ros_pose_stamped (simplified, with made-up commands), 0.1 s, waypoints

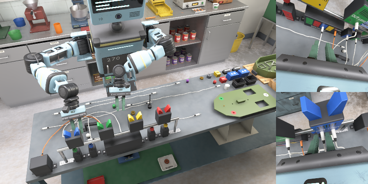R 654 -340 168, 61 0 -79, 0 -100 1, 21. L 558 -106 155, 61 -17 -77, 0 -98 21, 21. Base. Camera 1266 -196 952, -70 19 -69, 29 96 -3
right_pose: {position: {x: 0.6537, y: -0.3402, z: 0.1680}, orientation: {x: 0.947, y: 0.002, z: 0.322, w: 0.003}}
right_gripper: {position: 0.0210}
left_pose: {position: {x: 0.5585, y: -0.1060, z: 0.1549}, orientation: {x: 0.940, y: 0.033, z: 0.323, w: 0.102}}
left_gripper: {position: 0.0212}
base: {forward: 0.0000, left: 0.0000, turn_left: 0.000}

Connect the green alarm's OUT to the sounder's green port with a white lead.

right_pose: {position: {x: 0.6534, y: -0.3406, z: 0.1682}, orientation: {x: 0.946, y: -0.002, z: 0.323, w: 0.004}}
left_pose: {position: {x: 0.5587, y: -0.1051, z: 0.1547}, orientation: {x: 0.940, y: 0.033, z: 0.323, w: 0.102}}
base: {forward: -0.0001, left: 0.0000, turn_left: 0.000}
